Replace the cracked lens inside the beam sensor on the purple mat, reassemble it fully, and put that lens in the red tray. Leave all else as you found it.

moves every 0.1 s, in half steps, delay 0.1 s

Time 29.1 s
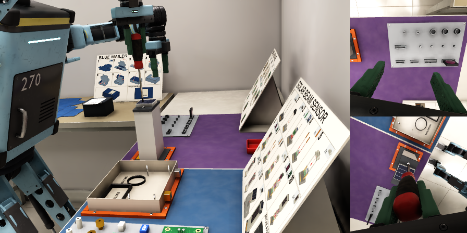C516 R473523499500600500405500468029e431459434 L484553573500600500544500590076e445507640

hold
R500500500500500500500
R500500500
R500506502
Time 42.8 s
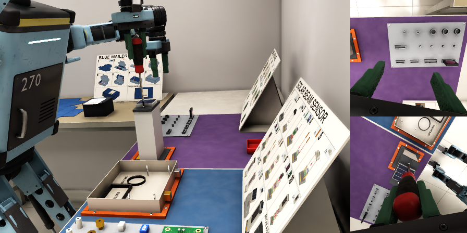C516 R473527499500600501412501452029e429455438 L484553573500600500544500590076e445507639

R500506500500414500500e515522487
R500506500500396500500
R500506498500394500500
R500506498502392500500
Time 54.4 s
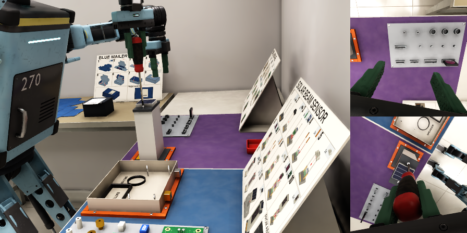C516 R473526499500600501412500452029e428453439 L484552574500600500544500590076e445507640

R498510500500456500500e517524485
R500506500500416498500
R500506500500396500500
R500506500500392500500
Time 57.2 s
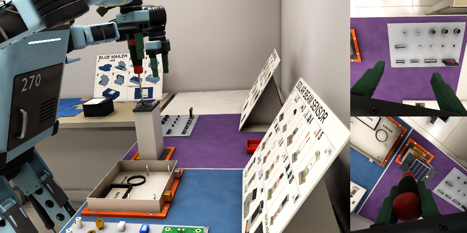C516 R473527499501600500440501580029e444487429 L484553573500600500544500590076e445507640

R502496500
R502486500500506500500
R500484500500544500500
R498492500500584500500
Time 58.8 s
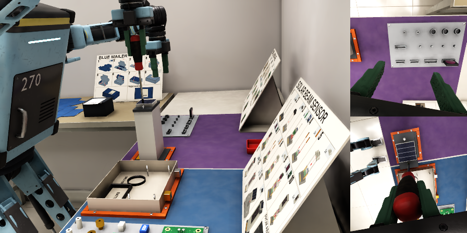C516 R473525499500600499597500476029e438471431 L484553573500600500544500590076e445507639

R500500500500606500500
R500500500500606500500e482468509
R500500500500606500500
R500498500500604500500
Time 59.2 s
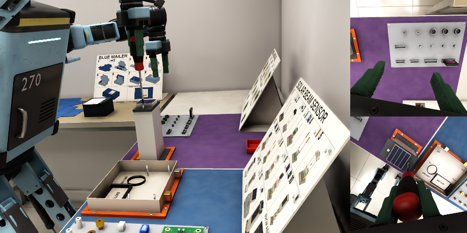C516 R473525499499600499558500418029e435465433 L484553573500600500544500590076e445507640

R500500500500606500500
R500500500500606500500
R500500500500606502500e479468517
R500502500500604500500
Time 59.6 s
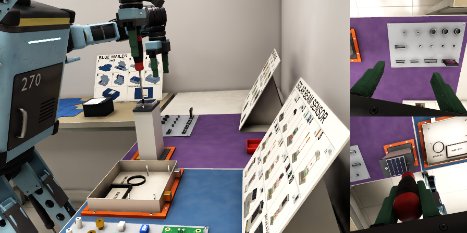C516 R473525499499600501472500404029e432460435 L484553573500600500544500590076e445507640

R500502502500606500500
R500502500500598500500
R500502500500560500500
R500506500500520500500e502502500
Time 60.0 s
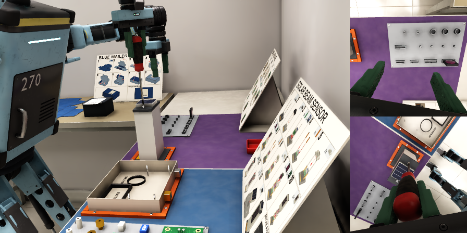C516 R473525499500600501417500444029e427453439 L484553573500600500544500590076e445507640

R500510500
R500512498500492500500e513516489
R500508500500456500500
R500506500500416500500
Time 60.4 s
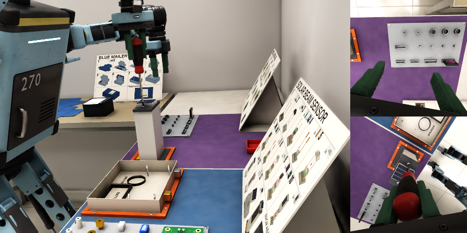C516 R473527499500600501416500446029e428454438 L484553573500600500544500590076e445507640

R500506500500396500500
R500506500500392500500
R500506498502392500500
R500506498502394500500e517530485
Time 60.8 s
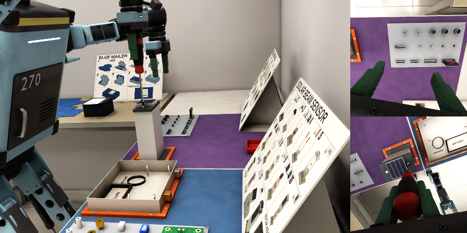C516 R473527499499600500467500406029e433461434 L484553573500600500544500590076e445507639

R502506500500392500500
R502506500500392500500
R502506500500392500500
R500506500502392500500e511526489
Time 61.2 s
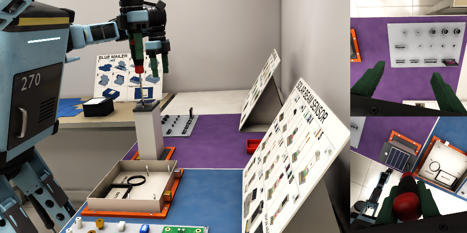C516 R473527499499600499554500416029e437468432 L484553573500600500544500590076e445507639

R500506500502392500500
R500506500500394500500
R500506500500394500500e510522496
R502506500500396500500e506512500
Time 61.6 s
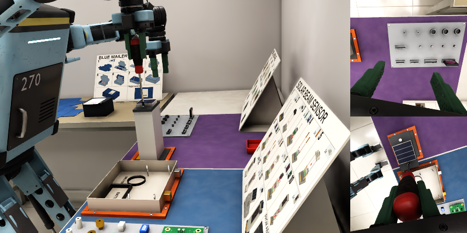C516 R473527499500600499596500471029e439473431 L484553573500600500544500590076e445507639

R500506500500396500500
R500506500500394500500
R500506500500392500500e510522496
R502506500500392500500
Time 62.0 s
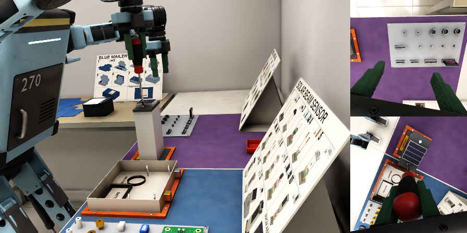C516 R473527499501600499583500556029e441477430 L484553573500600500544500590076e445507640

R500506500500392500500
R500506500500392500500
R502506500500392500500e506520496
R502506500500392500500
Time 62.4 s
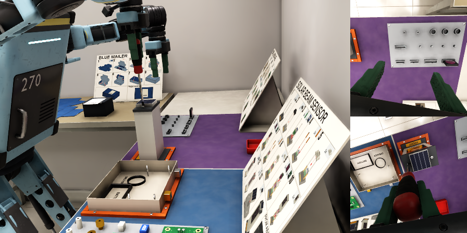C516 R473527499502600499516500599029e443482429 L484553573500600500544500590076e445507640

R500506500500392500500
R500506500500398500500
R500506500500434500500
R500506500500474500500
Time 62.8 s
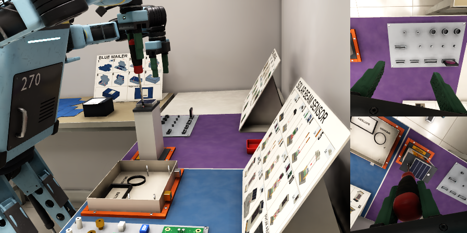C516 R473527499502600501444500583029e444486429 L484553573500600500544500590076e445507639

hold
hold
R502496500
R500486500498508502500
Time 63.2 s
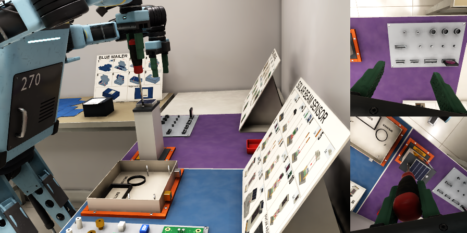C516 R473527499502600501440500580029e444487429 L484553573500600500544500590076e445507639

R500484500500546500500
R500492502500584500500e492476500
R500498500500600500500e492472504
R500496500500604500500
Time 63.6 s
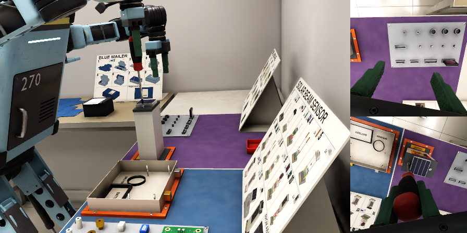C516 R473525499501600500479501598029e443484429 L484553573500600500544500590076e445507640

R500498500500606500500
R500498500500606500500
R500500500502606500500e492476502
R500500500502606500500
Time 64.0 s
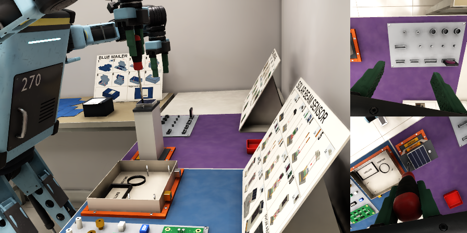C516 R473525499501600499556501583029e442479430 L484553573500600500544500590076e445507640

R498500500500606502500
R500500498500606502500e490476506
R500498500500606500500
R500498500500606500500
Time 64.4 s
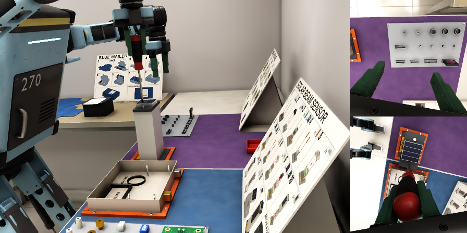C516 R473525499499600499599501516029e440474431 L484553573500600500544500590076e445507639

R498498502500604500500
R500502500500604500500e486472507
R500500500500606500500
R500498500500606500500
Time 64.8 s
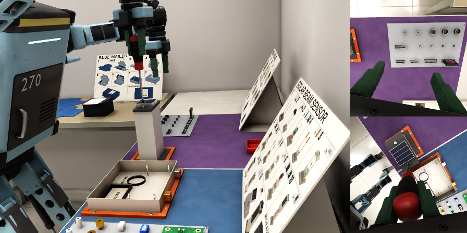C516 R473525499499600499580500440029e437468432 L484552573500600500544500590076e445507640

R500502500500604500500
R500500500500604500500e483470513
R500498500500606500500
R500498500500606500500
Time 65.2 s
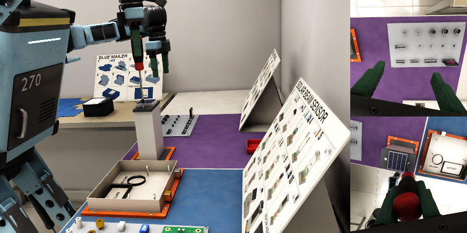C516 R473525499499600500512500401029e433462434 L484553573500600500544500590076e445507639

R500500502500604500500
R500502500500606502500e479468521
R500502500500606502500
R500502500500598500500
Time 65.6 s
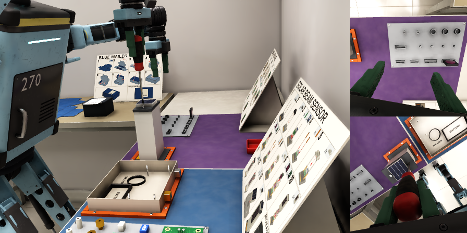C516 R473525499499600501436500423029e429456437 L484553573500600500544500590076e445507640

R500506500498562500500
R500506500e502502500
R500508500500502500500e510512492
R500512498502492500500e511516487
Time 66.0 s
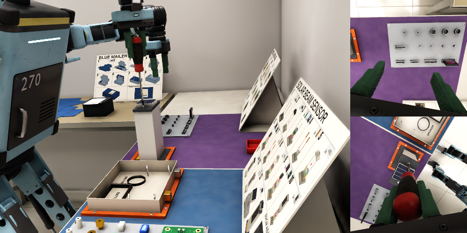C516 R473526499500600501412500452029e427452440 L484553574500600500544500590076e445507640

R500510498500456500500e517524483
R500506500500416500500e523530481
R500506500500396500500
R500506500500392500500
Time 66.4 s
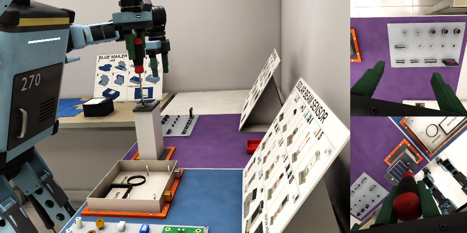C516 R473527499499600501440500420029e430457437 L484552573500600500544500590076e445507640

R500506500500392500500
R500506498502392500500
R502506498502392500500e517530489
R502506500500392500500
